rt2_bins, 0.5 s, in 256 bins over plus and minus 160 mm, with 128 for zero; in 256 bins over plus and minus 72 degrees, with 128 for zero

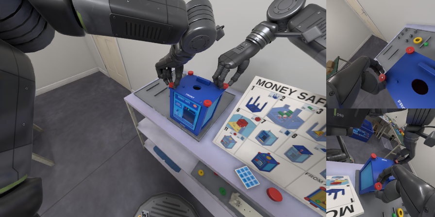R 546 -137 222, -1 -1 -100, -40 92 0, 24, tips 15 27 124, 24 65 125, 6 66 125, -10 41 59, -22 41 52. L 525 63 219, 0 -1 -100, -72 -69 1, 22, tips 15 -28 123, 24 -64 125, 6 -66 125, -10 -42 56, -22 -42 51. Base. Head 12 38. Camera 157 15 470, 66 16 -73, 20 -98 -3

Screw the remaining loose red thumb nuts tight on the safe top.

0 128 128 129 128 129 129 189 128 128 128 128 129 128 128 128 128 128 128 131 129 127 132 128 129 128 128 128 129 200 128 128 128 128 128 128 128 128 128 128 128 128 128 128 128 128 128 128 128 128
